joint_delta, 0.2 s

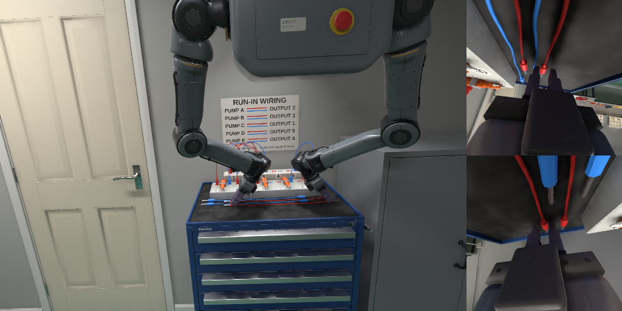R joints 14 21 -63 78 19 -96 -52, 359 -225 25, 2 -58 -82, 100 0 3, 21. L joints 16 16 -67 75 26 -98 -56, 358 185 26, 2 57 -82, -100 0 -3, 21. Torso joints 779. Base. Camera -602 157 463, 97 2 -23, 1 -100 -5

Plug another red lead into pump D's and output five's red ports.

R496494507487498514498500 L496495501488499510503500 B500500500
